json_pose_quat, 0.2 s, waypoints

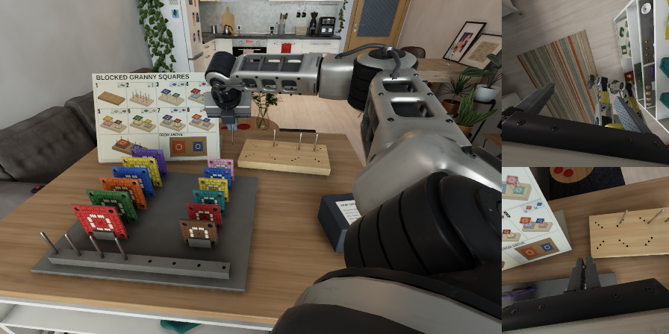R 509 -542 169, 33 -47 -82, -81 -58 1, 5. L 290 330 241, 0 0 -100, 0 -100 0, 110. Base. Head -53 34. Camera 93 -71 448, 49 -66 -56, -80 -60 0
{"right": {"position": [0.509, -0.542, 0.169], "rotation": [0.141, 0.848, -0.436, 0.266], "gripper": 0.005}, "left": {"position": [0.290, 0.330, 0.241], "rotation": [0.000, 1.000, 0.000, 0.001], "gripper": 0.110}, "base": [0.000, 0.000, 0.000], "head": [-0.932, 0.596]}

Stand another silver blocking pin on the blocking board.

{"right": {"position": [0.522, -0.593, 0.169], "rotation": [0.139, 0.848, -0.434, 0.269], "gripper": 0.000}, "head": [-0.930, 0.595]}
